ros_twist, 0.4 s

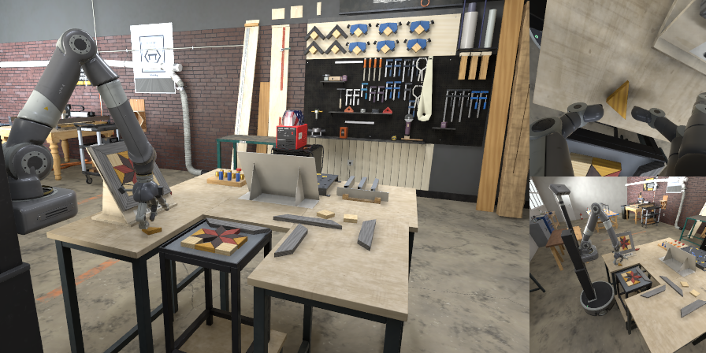R 395 -153 42, 6 3 -100, 93 35 7, 42, tips 0 -34 158, 30 125 157, 0 31 160, -30 124 157. Base. Camera -595 -1055 543, 90 38 -24, 39 -92 1

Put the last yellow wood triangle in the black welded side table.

twist: {linear: {x: 0.000, y: -0.001, z: -0.056}, angular: {x: 0.00, y: 0.00, z: 0.00}}
gripper: {position: 0.042}
thumb: {thumb_x: 0.000, thumb_y: 0.000, thumb_z: 0.000}
index: {index_x: 0.000, index_y: 0.000, index_z: 0.000}
middle: {middle_x: 0.000, middle_y: 0.000, middle_z: 0.000}
ring: {ring_x: 0.000, ring_y: 0.000, ring_z: 0.000}
cmd_vel: {linear: {x: 0.000, y: 0.000}, angular: {z: 0.000}}
